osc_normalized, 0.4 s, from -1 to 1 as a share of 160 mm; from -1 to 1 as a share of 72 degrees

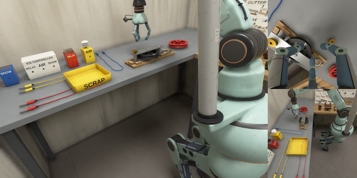R 543 106 920, 0 0 -100, 40 -92 0, 52, tips 0 -34 147, 29 17 147, -29 17 147. Base. Camera -373 559 1180, 78 -32 -53, -42 -90 -8

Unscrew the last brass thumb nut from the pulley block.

[-0.379, 0.348, -0.003, 0.000, 0.003, -0.599, 0.27, 0.000, 0.000, 0.000, 0.000, 0.000, 0.000, 0.000, 0.000, 0.000, 0.000, 0.000, 0.000]
